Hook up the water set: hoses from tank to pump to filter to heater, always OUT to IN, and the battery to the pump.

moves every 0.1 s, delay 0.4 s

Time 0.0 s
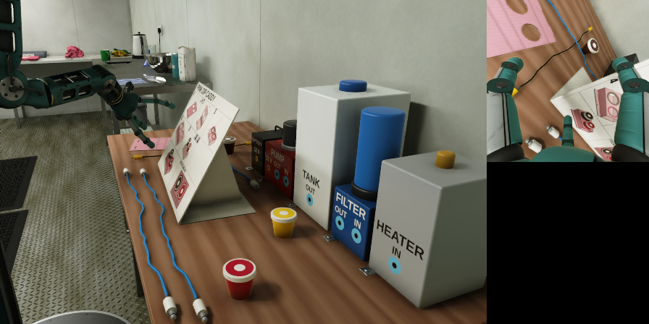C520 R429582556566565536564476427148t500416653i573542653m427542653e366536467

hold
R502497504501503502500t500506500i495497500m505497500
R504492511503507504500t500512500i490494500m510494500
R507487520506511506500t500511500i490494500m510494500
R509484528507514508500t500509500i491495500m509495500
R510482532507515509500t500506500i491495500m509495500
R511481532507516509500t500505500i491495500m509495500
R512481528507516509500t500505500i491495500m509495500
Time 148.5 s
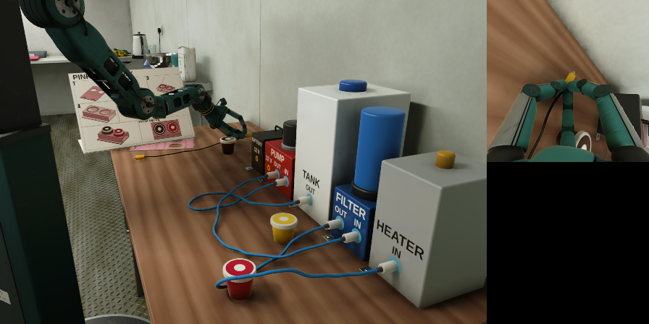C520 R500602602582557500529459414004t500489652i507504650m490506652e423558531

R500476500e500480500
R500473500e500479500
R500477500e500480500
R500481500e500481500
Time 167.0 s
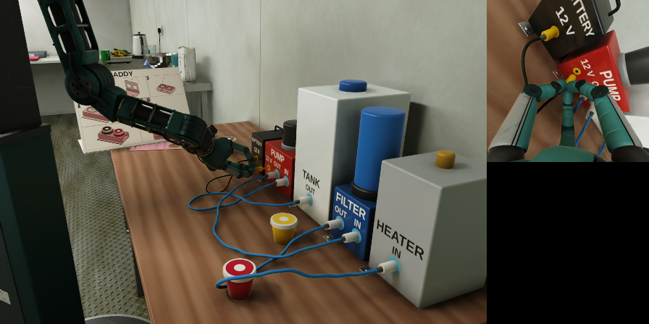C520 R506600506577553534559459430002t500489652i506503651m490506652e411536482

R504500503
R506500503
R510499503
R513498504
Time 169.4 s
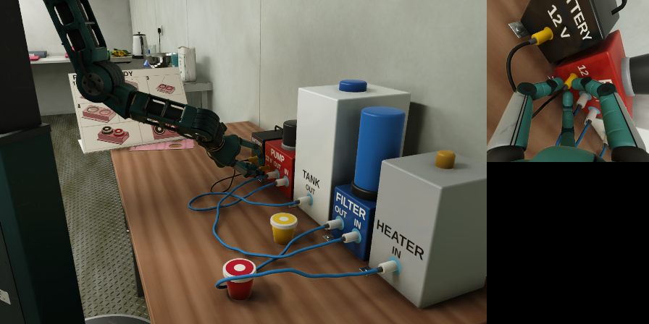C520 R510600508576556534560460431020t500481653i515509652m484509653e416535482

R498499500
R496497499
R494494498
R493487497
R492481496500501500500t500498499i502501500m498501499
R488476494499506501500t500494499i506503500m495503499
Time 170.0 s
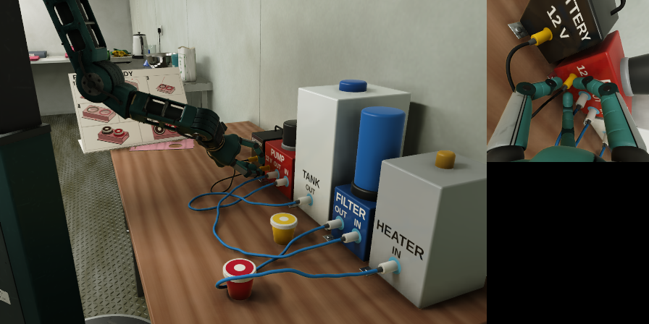C520 R510600508576556534560460431021t500481653i516509652m484510653e415535482

R484471491497512502500t500494500m495503500
R482466488497515503500
R482463486497515503500
R483461484497515503500
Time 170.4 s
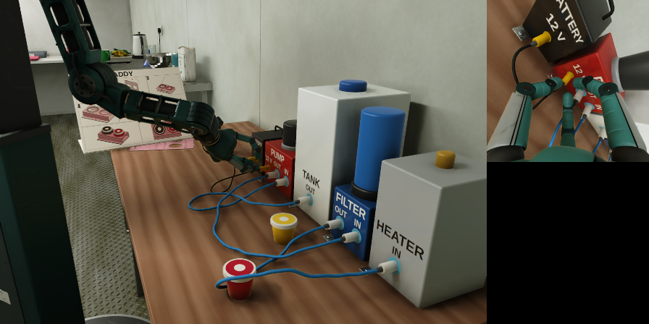C520 R506593506576556532559460430023t500480652i517510652m483510652e408537483

R485461482497515503500
R486462481497515502500
R486462481497515502500
R487465483498514503500
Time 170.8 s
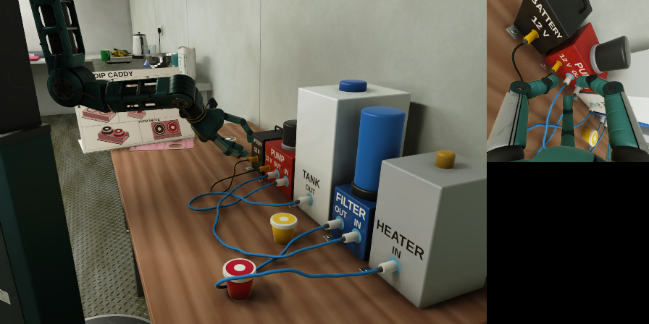C520 R499579500578561513545459421033t500475653i521512652m479512653e395538484

R489469485498513503500
R491476488498512502500
R494482492498509501500
R497491496498505501500
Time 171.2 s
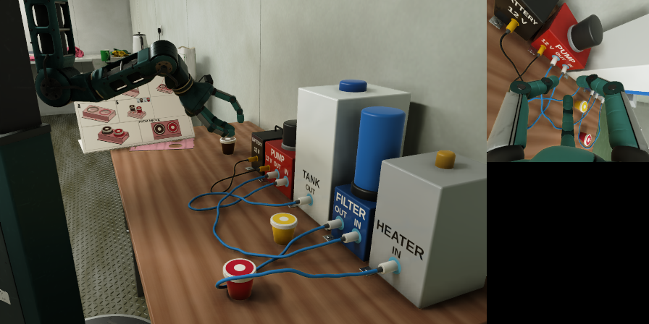C520 R492562492576564493528457414034t500475653i522512652m479512653e390538485

R499497498
R500500500500500500500
R500500500
B499500501
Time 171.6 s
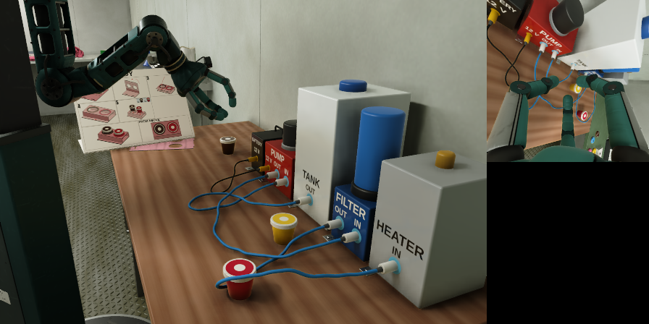C520 R488553487572566480516455412034t500475653i522512652m479512653e392538484

B493500509
B482500524
R499500499 B469499546
B459497568
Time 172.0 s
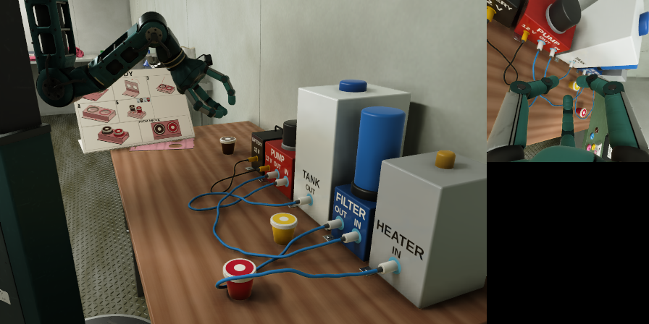C520 R488552486572566479516455412034t500475653i522512652m479512653e392538484

R497498497 B451495579
B446494581
B446494579
B450494572
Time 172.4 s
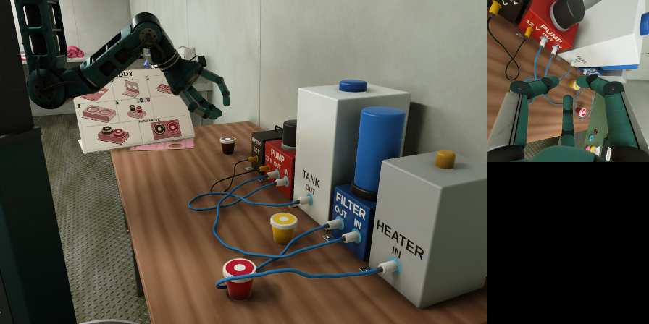C520 R482553485573566485523455414034t500475653i522512652m479512653e385538474

B456495561
B466496546
R501501501 B478497529
B492497512
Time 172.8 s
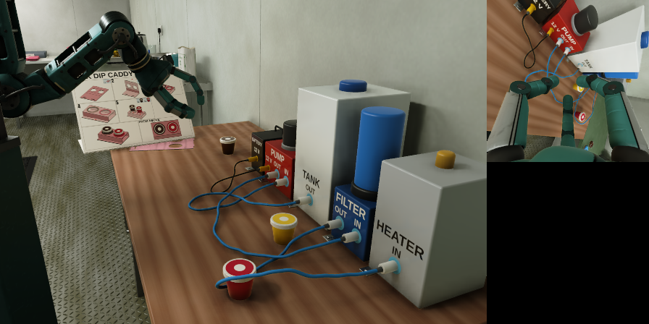C520 R466552484575566502541455421034t500475653i522512652m479512653e375538453

R501501503 B505497506
B517497515
B528498531
R499501504 B538499546
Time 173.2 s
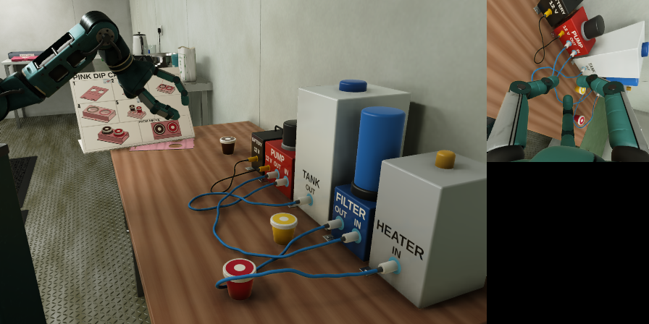C520 R460552482575566509549455425034t500475653i522512652m479512653e372538443

B547500558
B554501567
B560502574
R499500502 B564503579
